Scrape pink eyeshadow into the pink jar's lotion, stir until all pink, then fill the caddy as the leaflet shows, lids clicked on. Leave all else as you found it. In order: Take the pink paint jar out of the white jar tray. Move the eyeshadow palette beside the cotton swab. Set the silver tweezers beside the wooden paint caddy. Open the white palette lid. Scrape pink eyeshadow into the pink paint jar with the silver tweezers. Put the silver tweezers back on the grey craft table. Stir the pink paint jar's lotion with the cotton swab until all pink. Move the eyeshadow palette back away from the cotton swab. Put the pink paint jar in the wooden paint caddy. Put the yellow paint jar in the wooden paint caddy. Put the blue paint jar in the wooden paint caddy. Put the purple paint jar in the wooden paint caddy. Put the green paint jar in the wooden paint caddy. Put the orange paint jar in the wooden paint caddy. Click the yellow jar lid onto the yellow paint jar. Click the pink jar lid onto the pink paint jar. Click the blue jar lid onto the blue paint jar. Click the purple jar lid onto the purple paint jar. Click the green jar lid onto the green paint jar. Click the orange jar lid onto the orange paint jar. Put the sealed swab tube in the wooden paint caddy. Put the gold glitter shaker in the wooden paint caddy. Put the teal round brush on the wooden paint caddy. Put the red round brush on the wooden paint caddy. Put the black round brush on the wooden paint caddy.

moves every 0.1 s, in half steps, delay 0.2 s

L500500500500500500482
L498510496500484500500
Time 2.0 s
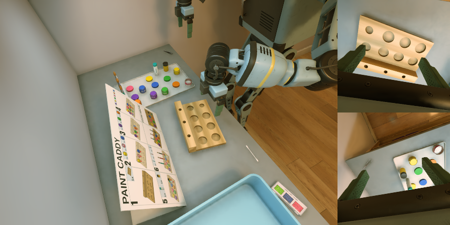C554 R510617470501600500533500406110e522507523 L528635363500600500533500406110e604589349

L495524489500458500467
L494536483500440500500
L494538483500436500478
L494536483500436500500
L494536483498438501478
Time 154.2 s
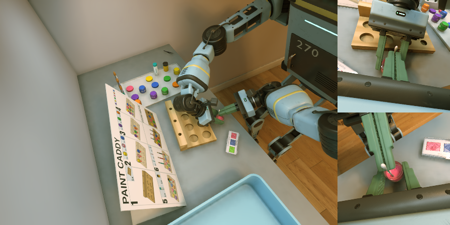C554 R545664362576564506508500400035e539604423 L540653363410544493492500600001e593592300

L517500525
L488500535
L471500510e492494515
L471500479
L499500467
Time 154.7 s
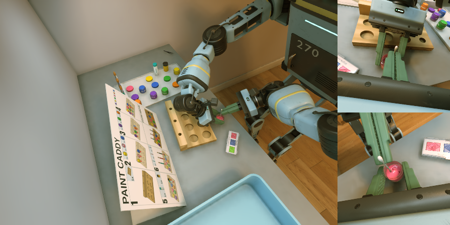C554 R545664362576565506508500400035e539604423 L542653365410544493493500600001e593593300

L529502479
L530500510
L510500538
L481500525
L462500496
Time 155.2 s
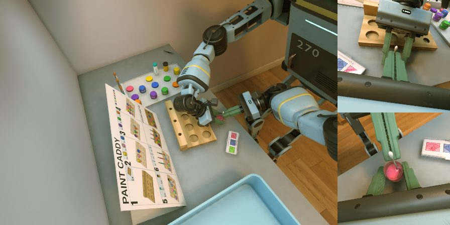C554 R546664362576565506508500400035e539604423 L544653363410544493493500600001e594592297

L484500472
L514500466
L530500494e504498494
L526500525
L496500533
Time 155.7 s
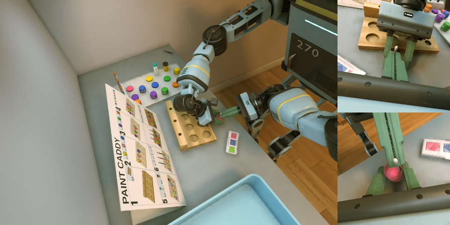C554 R545664362576565506508500400035e539604423 L542653360410544493492500600001e595592296

L469500518
L473500487
L493500463
L514500479
L528500506
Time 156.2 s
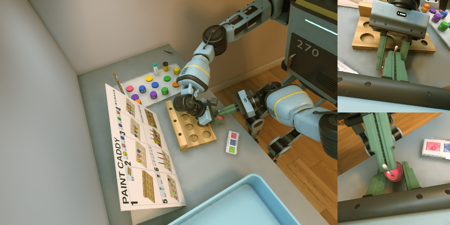C554 R545664362576564506508500400035e539604423 L540653362410544493492500600001e593592300

L520500513
hold
L500500500
hold
hold
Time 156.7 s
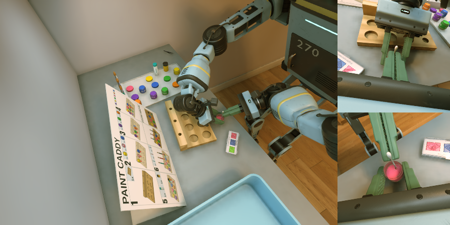C554 R545664362576565506508500400035e539604423 L544653362410544493492500600001e594592298

L492500515
L484500521
L478500500
L479500475
L506500472e506488481
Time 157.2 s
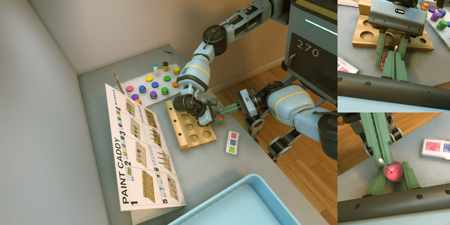C554 R545664362576565506508500400035e539604423 L542653365410544493493500600001e593593300

L534500487
L527500518
L503500537
L476500519
L464500491
